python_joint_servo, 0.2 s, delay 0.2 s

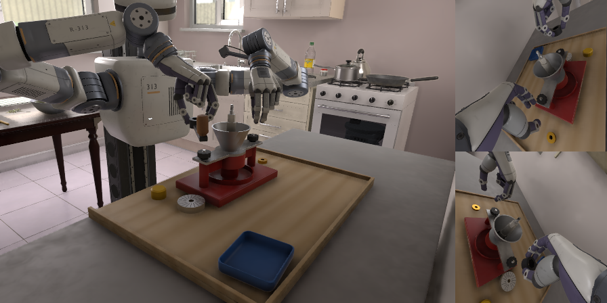R joints 123 57 -93 123 95 -67 27, 462 -143 1035, 13 -5 -99, 74 67 6, 22, tips 16 29 124, 24 65 125, 6 67 125, -10 43 56, -22 41 51. L joints 90 47 -59 128 83 -89 45, 434 105 998, 0 0 -100, -82 57 0, 31, tips 15 -24 124, 23 -70 125, 6 -70 125, -10 -40 67, -22 -40 59. Torso joints 544. Base. Camera 1004 -589 1210, -66 67 -34, 70 71 3
right.servo_j([2.155, 0.991, -1.622, 2.151, 1.656, -1.174, 0.476])
right.gripper.move(0.022)
right.move_thumb(0.016, 0.029, 0.124)
right.move_index(0.024, 0.065, 0.125)
right.move_middle(0.006, 0.067, 0.125)
right.move_ring(-0.010, 0.043, 0.056)
right.move_little(-0.022, 0.041, 0.051)
left.servo_j([1.576, 0.824, -1.028, 2.228, 1.451, -1.547, 0.780])
left.gripper.move(0.031)
left.move_thumb(0.015, -0.024, 0.124)
left.move_index(0.023, -0.070, 0.125)
left.move_middle(0.006, -0.070, 0.125)
left.move_ring(-0.010, -0.040, 0.067)
left.move_little(-0.022, -0.040, 0.059)
torso.move(0.544)
base.move(0.000, 0.000, 0.000)

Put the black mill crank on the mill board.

right.servo_j([2.044, 1.267, -1.693, 2.238, 1.586, -1.080, 0.238])
right.gripper.move(0.007)
right.move_thumb(0.016, 0.045, 0.119)
right.move_index(0.023, 0.059, 0.123)
right.move_middle(0.006, 0.057, 0.121)
right.move_little(-0.021, 0.041, 0.051)
left.servo_j([1.784, 0.519, -1.057, 1.979, 1.467, -1.692, 0.923])
left.gripper.move(0.032)
left.move_thumb(0.015, -0.023, 0.124)
left.move_index(0.023, -0.071, 0.125)
left.move_little(-0.021, -0.040, 0.059)
